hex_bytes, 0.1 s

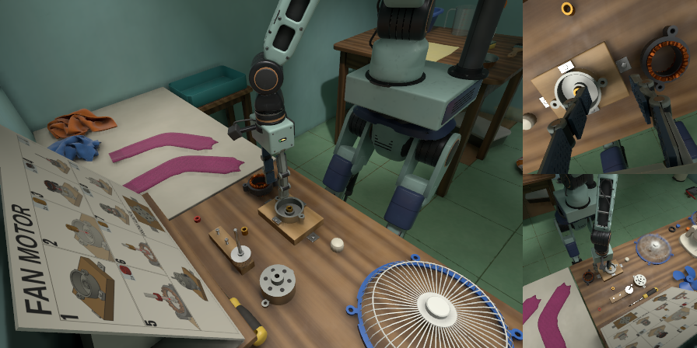R -10 490 569, 0 100 -1, -46 1 89, 57. Base. Camera 1338, -6 63 78, 100 10 0

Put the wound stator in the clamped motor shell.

8349008158007FD9404E5800800800
